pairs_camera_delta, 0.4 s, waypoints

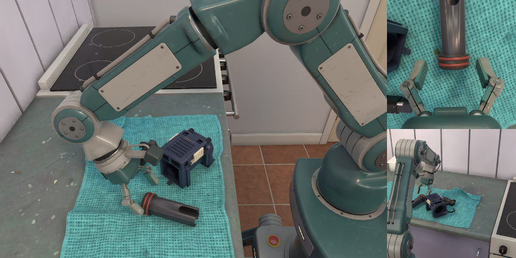R -90 131 562, 47 75 46, -30 63 -72, 60. Camera 507, -3 -76 -65

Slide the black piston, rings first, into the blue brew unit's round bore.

position x=+4 y=+19 z=+14 rotation rx=+0.0 ry=-0.1 rz=+0.1
